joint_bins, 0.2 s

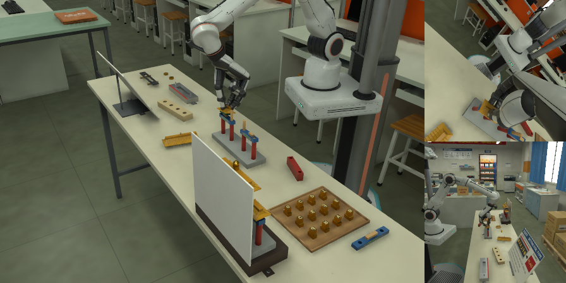R joints -22 26 91 -27 106 142, 518 199 146, 14 20 -97, -92 -34 -21, 7, tips 21 53 177, 33 81 178, 9 81 178, -15 61 79, -31 60 72. Torso joints 476. Base. Camera 788 1483 781, -14 -84 -52, -98 18 -2

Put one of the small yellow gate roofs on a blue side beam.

127 131 124 125 133 128 0 128 128 128 128 128 128 128 128 128 128 128 128 128 128 128 128 128 128 128
